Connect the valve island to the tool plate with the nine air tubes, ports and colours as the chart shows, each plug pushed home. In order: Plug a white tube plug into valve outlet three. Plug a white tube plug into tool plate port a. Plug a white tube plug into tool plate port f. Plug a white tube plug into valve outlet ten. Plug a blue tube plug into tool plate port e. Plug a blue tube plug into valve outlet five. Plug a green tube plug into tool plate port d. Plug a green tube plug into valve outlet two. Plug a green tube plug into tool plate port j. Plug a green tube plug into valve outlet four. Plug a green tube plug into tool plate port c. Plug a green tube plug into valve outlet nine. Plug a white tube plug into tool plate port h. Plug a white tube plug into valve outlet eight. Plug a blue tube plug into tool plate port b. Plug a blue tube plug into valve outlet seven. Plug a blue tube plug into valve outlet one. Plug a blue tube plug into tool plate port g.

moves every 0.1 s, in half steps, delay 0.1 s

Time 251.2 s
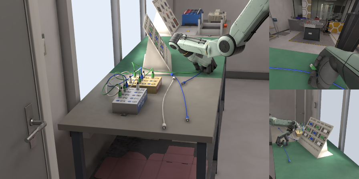C519 R592659767521587544590500457006t523537628i524572631m508552590r487548580e604602686

Rt499499500i500499499
Rt500506497i502493496m500500498r500500498
Rt500513494i502487493m500499496r500500496
Rt501517493i503484492
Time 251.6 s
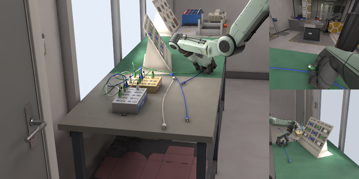C519 R592659767521587544590500457001t523540627i525568629m508552589r487548579e604602686

R500504500m500500496r500500496
R500500500500498500500t501516493i503485492m500500496r500500497
R502494499500494500500t501517492i503484491m500500496r500500497
R502482499500486500500t502518492m500500496r500500497
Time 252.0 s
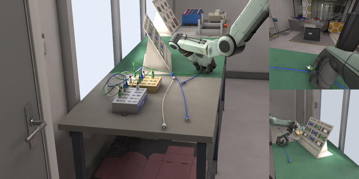C519 R592659767521587544591500458000t522541628i525567631m508552583r487548574e604602686

R500468500500478500500i503483490m500500496r500501497
R501470497500480500500
R501484497m500501497r500501497
hold
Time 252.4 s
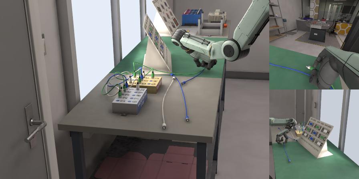C519 R592653767514588546596500470000t522541629i524567632m508552579r487549571e608606681

hold
Rm500501498r500502499
hold
R501496493500494500500
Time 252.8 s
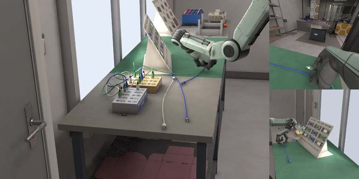C519 R592653767515587546596500470000t522541629i524567632m508553576r487551568e608606680

R500490485500484500500
R497484475498472501500
R495474465496460500500
R490466456496450500500
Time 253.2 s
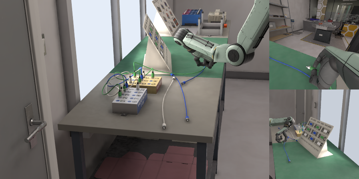C519 R591650763506588547599500486000t522541629i524567632m508554576r487552568e612609674

R483460455494444501500
R475458456493440499500
R464456461492438497500
R458454467489438496500
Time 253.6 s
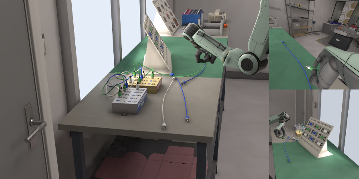C519 R586641753487591540595500530000t522541629i524567632m508554576r487552568e622616660

R451450470489440494500
R444450475488440493500
R435448479489440492500
R426444484489440490500
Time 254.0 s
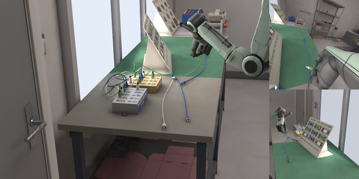C519 R574630746477595523571500570000t522541629i524567632m508554576r487552568e625617656

R419442487490442487500
R413440492491442485500
R403440497492440484500
R399440501493442481500
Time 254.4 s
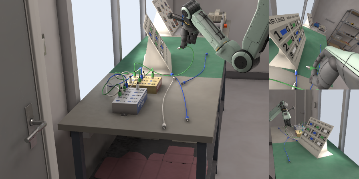C519 R555617742482598506533500594000t522541629i524567632m508554576r487552568e615614663

R393438503495444480500
R391438502497446479500
R389440499501444479500
R388442497506444480500
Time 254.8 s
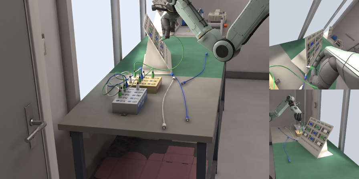C519 R532604742498600499490501599000t522541629i524567632m508554576r487552568e597603674

R389446490508444479500
R390454483510444478500
R393460475513444481500
R397468464516444482500
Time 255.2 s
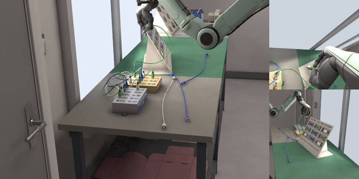C519 R508592740515599508449501586000t522541629i524567632m508554576r487552568e579590678

R401476454518446483500
R404486441521446484500
R411500427525446486500
R420516414525448488500
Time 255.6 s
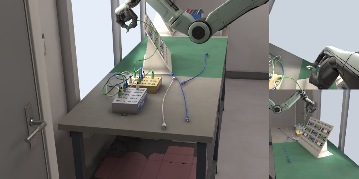C519 R486587729521593530418500557000t522541629i524567632m508554576r487552568e568582673

R434528401526450490500
R447538392528452494500
R465544388531450496500
R484546390530448499500
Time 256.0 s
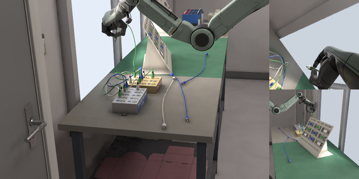C519 R472593707511582556402499521000t522541629i524567632m508554576r487552568e567586659

R501542398529446500500
R519540407528446503500
R534540416528446507500
R546538423524446509500
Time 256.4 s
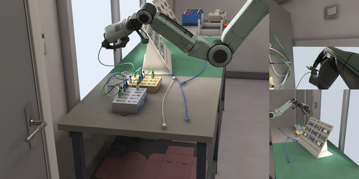C519 R472601686483567572402497479000t522541629i524567632m508554576r487552568e583601648

R556536430520446510500
R561532436518448511500
R567532445517450512500
R567538453515454513500
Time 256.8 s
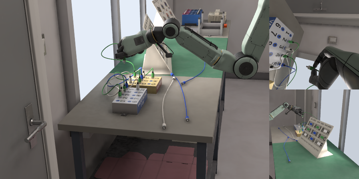C519 R483608670448552568419497441000t522541629i524567632m508554576r487552568e608614644

R553558467510466511500
R535576479505480506500
R515584491502490504500
R504576498
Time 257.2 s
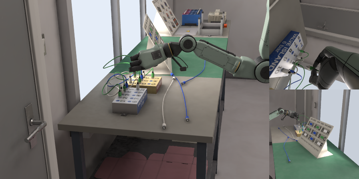C519 R493621662431543558434496425000t522541629i524567632m508554576r487552568e630619643

R501560502
R501540502
R503520501
hold
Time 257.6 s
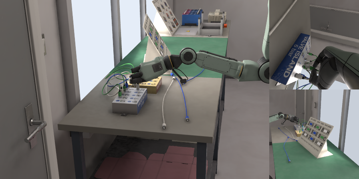C519 R493632663430543558435496424000t522541629i524567632m508554576r487552568e635619643

hold
hold
hold
hold
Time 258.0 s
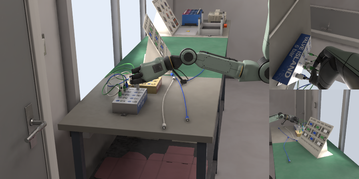C519 R493633663430543557435496424000t522541629i524567632m508554576r487552568e635619643

R499508498499500507500
R499518498500500513500
R501522502499500512500
R501518502499502507500
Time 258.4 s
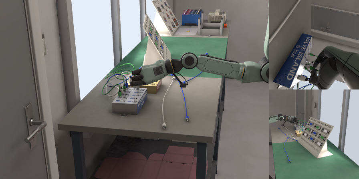C519 R492635662428539557435491424000t522541629i524567632m508554576r487552568e637619642

R502516499
R502514499
R500512500
R500512500
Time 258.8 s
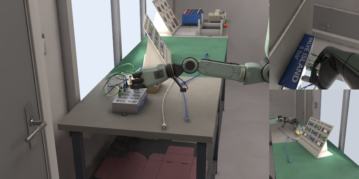C519 R493638663428538558435490425000t522541629i524567632m508554576r487552568e638619642

R500510500500498500500
hold
hold
hold
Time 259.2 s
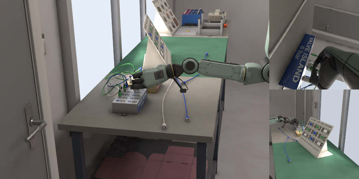C519 R493638663427537557435489424000t521542629i524567632m508554576r487552568e638619642

hold
hold
hold
hold
R500504500
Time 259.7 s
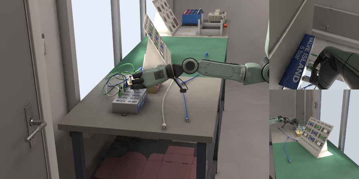C519 R493638663427537557435489424000t521542629i524567632m508554576r487552568e638619642

R500500500
R498496501
R498494501
R496496502
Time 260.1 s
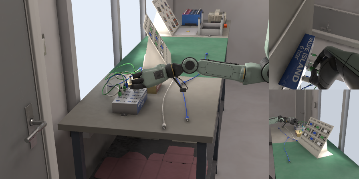C519 R492638663427538557435490424000t521542629i524567632m508554576r487552568e638619642

R496504502
R498510501
R500510500
hold
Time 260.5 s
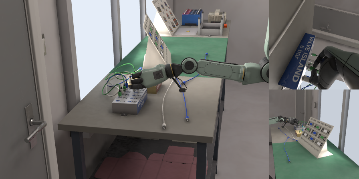C519 R492638663427537557435490424000t521542629i524567632m508554576r487552568e637619642

hold
hold
R500504500
R500498500
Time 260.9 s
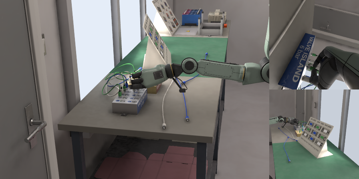C519 R492638663427537557435489424000t521542629i524567632m508554576r487552568e637619642

R503496501
R506494499
R508498498
R508502498
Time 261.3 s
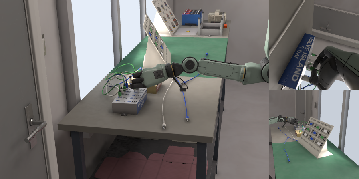C519 R493638663427538557435490424000t522542629i524567632m508554576r487552568e638619642

R504508500
R501512502
hold
hold
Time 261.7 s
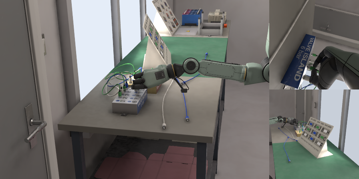C519 R494639663427537557435490424000t522542629i524567632m508554576r487552568e639619642

hold
R497504499
R495504498
R494504496
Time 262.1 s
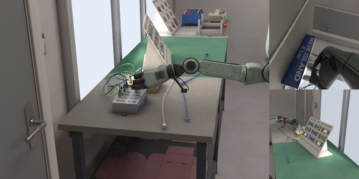C519 R493639663427538557435490424000t521542629i524567632m508554576r487552568e639619642

R494506496
R495512498
R497518499
R500524500
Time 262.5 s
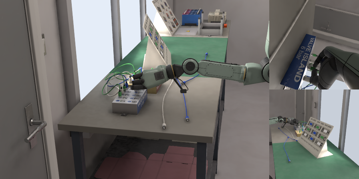C519 R493639663427537557435490424000t520542628i524567632m508554576r487552568e638619642

R501526502
R500530500
R500530500
R500528500
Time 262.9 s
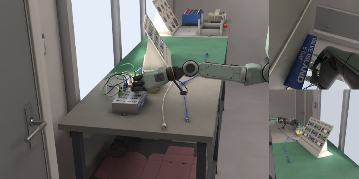C519 R493641663427537557435489424000t519542628i524567632m508554576r487552568e638619642

hold
hold
R497512499
R496502497t505512494i503486491r500500499
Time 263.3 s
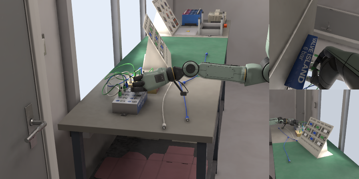C519 R493642663427537557435489425000t518542628i524568632m508554576r487552568e638619642

R496500497t501504498i501495497r500500499
R499500498t499500500i500501500r500500501
Rt499500500r500500501
Rt500499500i500502501
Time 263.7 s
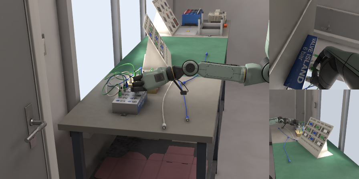C519 R493641663427538557435490424001t519541628i524568632m508554576r487552568e638619642

R498500501i500501500
Rt500497500i499503500
Rt501493501i499508499m500499504r500499503
Rt502492502i499507499m500498508r500499506
Rt503497500i500504499m500498509r500499506
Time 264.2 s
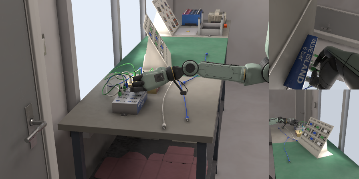C519 R493641663427538557435490424008t519536629i524574632m508553578r487551570e638619642

Rt502501499m500500507r500499506
Rt501503499m499501506r500498505
Rt501503500r500498504
hold
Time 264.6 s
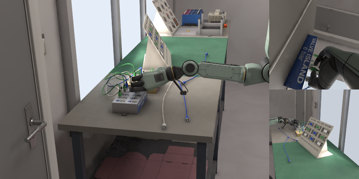C519 R493641663427538557435490424009t521536628i524576631m508552588r487549578e638619642

R503496501m500500501r500500501
R510486493
R521474484
R532462478500502500500
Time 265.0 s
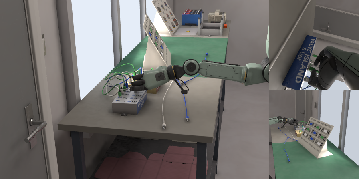C519 R494639662427538557435490424008t522537629i524576631m508552589r487548579e639619642

R538456478499504498500
R536468492495508494500
R533482513490516489500t500497500i499502499
R532492536486526484500t500496500i499503499
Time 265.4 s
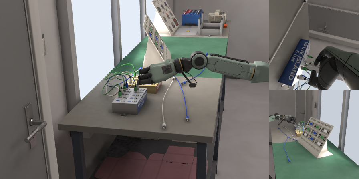C519 R503632659431542560431490428008t522537628i524576631m508552589r487548579e646619641

R537500551482536480500
R541504560476546478500
R541504560473550480500
R538504557472552482500
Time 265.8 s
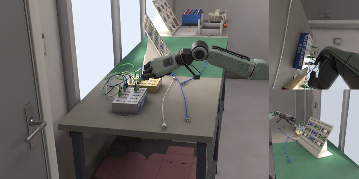C519 R512633671458560567413492452013t522534628i523579630m508552589r487548579e645619641

R535504552471554485500
R533504547473554489500
R531506543472556493500
R528506540473556495500
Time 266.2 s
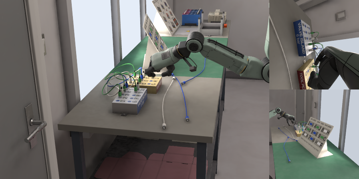C519 R522634682491578562400495492013t522534628i523579630m508552589r487548579e638619642

R526506536474556497500
R524506533474556501500
R523506531476556505500
R523506531477556507500
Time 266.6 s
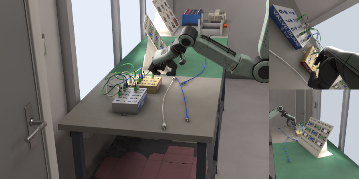C519 R529636689514589543406497535013t522534628i523579630m508552589r487548579e629618644

R523506531477556508500
R523504531481556511500
R522504529483556515500
R521506530483556517500
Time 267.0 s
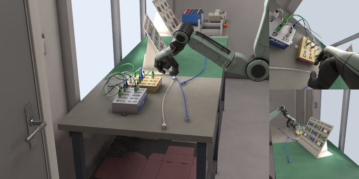C519 R534638695520596520431500572013t522534628i523579630m508552589r487548579e623618646

R522506529486554518500
R522504529489554518500
R522504529491556519500
R522506527495556522500
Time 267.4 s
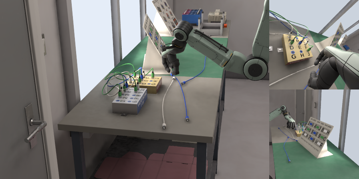C519 R539639701509600502467501594013t522534628i523579630m508552589r487548579e622617648

R520504528498556523500
R520504528499554522500
R520504528504554522500
R522506527506556522500
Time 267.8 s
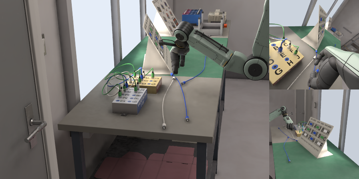C519 R543640707491600500509501600013t522534628i523579630m508552589r487548579e623617649

R519506526508556523500
R519506526510556522500
R519504526512554521500
R517504527516554519500
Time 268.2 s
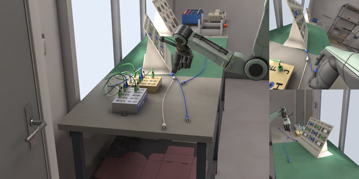C519 R546641714476596513550501586013t522534628i523579630m508552589r487548579e623617649

R515506528519554518500
R513512527518550514500
R511518528516542510500
R506526526512528507500
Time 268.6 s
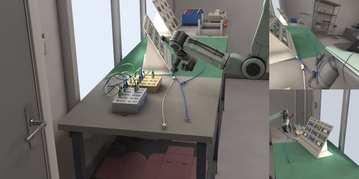C519 R549643721473590535580500560013t522534628i523579630m508552589r487548579e621617650

R500530520506514504500
R499518512503506501500
hold
hold
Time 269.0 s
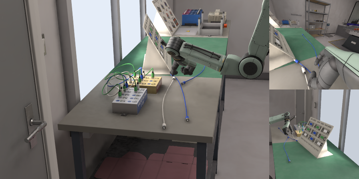C519 R550648725475587542586499551013t522534628i523579630m508552589r487548579e618616651

hold
R493508512498508501500
R484520527498518501500
R480528533499524498500
R480530533499522498500
